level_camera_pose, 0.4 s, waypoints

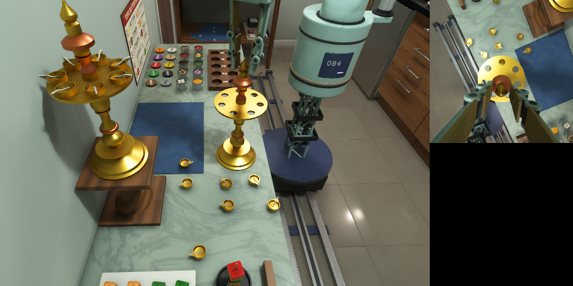R 83 348 671, 0 100 0, -87 0 50, 39. Camera 726, 1 70 71, 100 -1 0
R521587418500600500413500550039

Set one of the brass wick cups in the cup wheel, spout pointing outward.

R521583417500600500413500550039
